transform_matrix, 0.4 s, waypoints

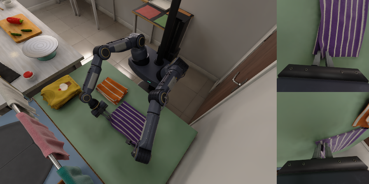R 613 33 821, -18 67 -72, -97 0 25, 13. L 620 325 824, -25 -24 -94, -97 0 26, 15. Base. Camera 773 366 1747, -43 -29 -86, -65 75 7
right matrix: -0.165 -0.969 -0.184 0.613 -0.742 -0.001 0.670 0.033 -0.650 0.248 -0.719 0.821; gripper: 0.013
left matrix: 0.063 -0.967 -0.248 0.620 -0.970 -0.001 -0.241 0.325 0.233 0.256 -0.938 0.824; gripper: 0.015
base: 0.000 0.000 0.000

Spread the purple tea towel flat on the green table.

right matrix: -0.108 -0.987 -0.121 0.627 -0.747 0.000 0.665 0.033 -0.656 0.162 -0.737 0.823; gripper: 0.022
left matrix: 0.043 -0.984 -0.171 0.634 -0.971 -0.001 -0.239 0.324 0.235 0.176 -0.956 0.826; gripper: 0.022
base: 0.000 0.000 0.001
